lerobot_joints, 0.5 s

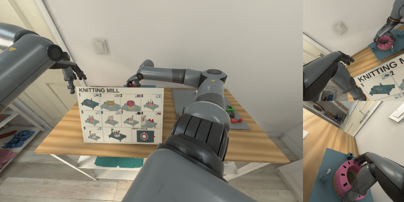R joints -12 89 5 102 80 -46 10, 536 -540 892, 3 -2 -100, 100 3 3, 96, tips 14 -14 121, 30 110 121, 6 112 123, -18 107 121. L joints 94 8 -53 64 68 -74 23, 605 -234 1082, 0 1 -100, -65 76 0, 96, tips 17 13 122, 29 -106 123, 6 -107 125, -18 -107 121. Torso joints 578. Base. Head -58 42. Camera 96 -73 1339, 39 -63 -67, -85 -53 0
{"right_j1.pos": -11.9, "right_j2.pos": 89.1, "right_j3.pos": 4.8, "right_j4.pos": 102.0, "right_j5.pos": 80.4, "right_j6.pos": -45.6, "right_j7.pos": 9.9, "right_grip.pos": 100, "right_thumb_x.pos": 14.0, "right_thumb_y.pos": -13.7, "right_thumb_z.pos": 121.2, "right_index_x.pos": 29.6, "right_index_y.pos": 110.5, "right_index_z.pos": 121.3, "right_middle_x.pos": 5.6, "right_middle_y.pos": 112.4, "right_middle_z.pos": 123.0, "right_ring_x.pos": -17.9, "right_ring_y.pos": 106.5, "right_ring_z.pos": 121.0, "left_j1.pos": 94.5, "left_j2.pos": 7.8, "left_j3.pos": -52.6, "left_j4.pos": 63.7, "left_j5.pos": 67.7, "left_j6.pos": -74.4, "left_j7.pos": 22.9, "left_grip.pos": 100, "left_thumb_x.pos": 16.9, "left_thumb_y.pos": 12.7, "left_thumb_z.pos": 122.0, "left_index_x.pos": 29.1, "left_index_y.pos": -106.0, "left_index_z.pos": 123.5, "left_middle_x.pos": 5.6, "left_middle_y.pos": -106.9, "left_middle_z.pos": 124.6, "left_ring_x.pos": -18.0, "left_ring_y.pos": -107.0, "left_ring_z.pos": 121.0, "t1.pos": 578.0, "forward.pos": 0.0, "left.pos": 0.0, "turn_left.pos": 0.0, "pan.pos": -58.0, "tilt.pos": 42.1}

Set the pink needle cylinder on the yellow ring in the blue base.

{"right_j1.pos": -20.1, "right_j2.pos": 88.6, "right_j3.pos": 11.6, "right_j4.pos": 108.8, "right_j5.pos": 76.2, "right_j6.pos": -45.9, "right_j7.pos": 15.6, "right_grip.pos": 97, "right_thumb_x.pos": 20.9, "right_thumb_y.pos": 11.0, "right_thumb_z.pos": 126.2, "right_index_x.pos": 29.5, "right_index_y.pos": 97.3, "right_index_z.pos": 125.2, "right_middle_x.pos": 4.6, "right_middle_y.pos": 98.4, "right_middle_z.pos": 125.0, "right_ring_x.pos": -19.0, "right_ring_y.pos": 99.3, "right_ring_z.pos": 122.8, "left_j1.pos": 94.2, "left_j2.pos": 8.2, "left_j3.pos": -52.5, "left_j4.pos": 64.5, "left_j5.pos": 67.6, "left_j6.pos": -74.5, "left_j7.pos": 23.2, "left_grip.pos": 100, "left_thumb_x.pos": 16.9, "left_thumb_y.pos": 12.7, "left_thumb_z.pos": 122.0, "left_index_x.pos": 29.1, "left_index_y.pos": -106.0, "left_index_z.pos": 123.5, "left_middle_x.pos": 5.6, "left_middle_y.pos": -106.9, "left_middle_z.pos": 124.6, "left_ring_x.pos": -18.0, "left_ring_y.pos": -107.0, "left_ring_z.pos": 121.0, "t1.pos": 578.0, "forward.pos": 0.1, "left.pos": 0.0, "turn_left.pos": 0.0, "pan.pos": -58.0, "tilt.pos": 42.1}
